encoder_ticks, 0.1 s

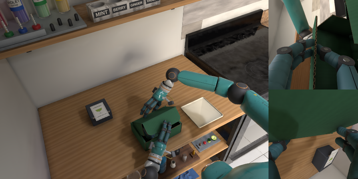R joints 88 35 -62 56 114 -70 -76, 601 -1 977, -2 64 -77, -31 73 61, 91, tips 0 -55 146, 12 53 146, -12 53 147. L joints 24 28 -33 112 -14 10 22, 465 -11 1021, 55 -75 36, 53 -2 -85, 0, tips 0 10 144, 12 -4 146, -12 -6 145. Torso joints 473. Base. Camera -3 350 1799, 66 -31 -68, -49 -87 -8
3051,2449,1338,2684,3342,1250,1183,91,0,-55,146,12,53,146,-12,53,147,2316,2366,1675,3318,1892,2161,2304,0,0,10,144,12,-4,146,-12,-6,145,473,0,0,2048

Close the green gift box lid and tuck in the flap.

3052,2450,1335,2691,3340,1250,1188,90,0,-53,146,12,54,147,-12,53,146,2313,2357,1680,3304,1887,2175,2295,0,0,-7,136,12,14,137,-12,7,139,473,0,0,2048
